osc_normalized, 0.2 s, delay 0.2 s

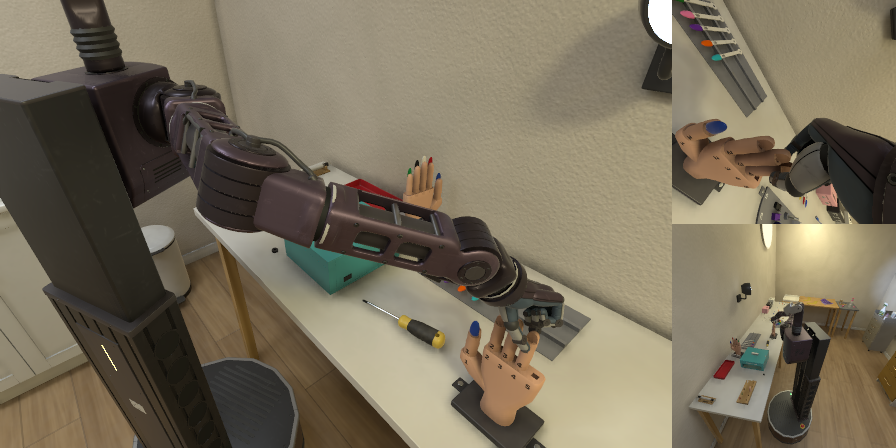R 40 -745 200, -19 -36 -91, 88 -48 0, 4, tips 12 26 104, 13 49 105, 6 38 55, -8 35 49, -18 34 44. Base. Camera -392 -681 644, 73 40 -56, 46 -89 -4

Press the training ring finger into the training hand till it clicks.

[-0.004, -0.001, -0.024, 0.000, 0.002, -0.006, 1.00, 0.000, 0.000, 0.000, 0.007, -0.001, -0.007, 0.002, 0.000, -0.007, 0.000, 0.000, 0.000, 0.000, 0.000, 0.000, 0.000, 0.000, 0.000]
